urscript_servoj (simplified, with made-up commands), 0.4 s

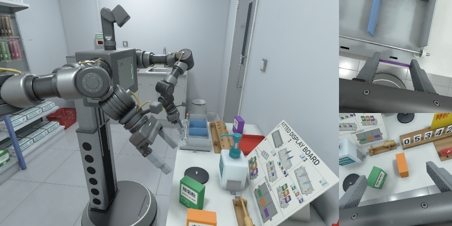R joints 65 97 -57 122 -56 -12 -67, 472 -551 290, 70 0 -72, 0 -100 0, 110. L joints 97 -10 -125 117 -72 -31 41, 443 40 76, 46 3 -89, 5 -100 -1, 55. Torso joints 788. Base. Camera 544 -998 607, -15 91 -38, 99 17 1
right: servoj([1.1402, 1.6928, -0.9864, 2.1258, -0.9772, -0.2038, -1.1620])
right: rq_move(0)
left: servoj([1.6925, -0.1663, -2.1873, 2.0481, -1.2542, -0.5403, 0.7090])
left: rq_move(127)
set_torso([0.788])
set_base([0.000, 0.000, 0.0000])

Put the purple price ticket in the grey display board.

right: servoj([1.1401, 1.6932, -0.9873, 2.1255, -0.9758, -0.2034, -1.1627])
left: servoj([1.6295, -0.1670, -2.2200, 1.9911, -1.2294, -0.5869, 0.6650])
left: rq_move(140)
set_base([0.000, 0.000, -0.0003])
